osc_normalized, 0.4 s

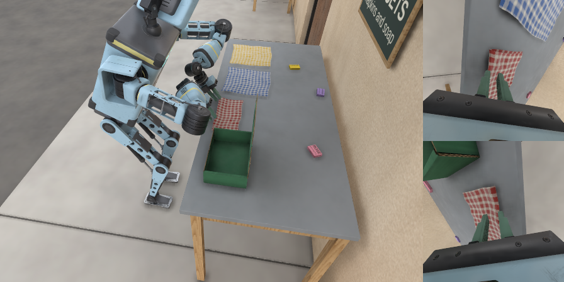R 396 -80 40, 61 0 -79, -79 2 -61, 22. L 398 82 42, 61 -1 -79, 79 0 61, 16. Base. Camera 569 -1158 973, -11 69 -71, 99 16 0

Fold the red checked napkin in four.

[0.001, -0.021, 0.179, 0.007, 0.168, 0.000, 0.52, 0.025, -0.028, 0.134, -0.155, 0.180, 0.292, 0.53, 0.000, 0.000, 0.000]
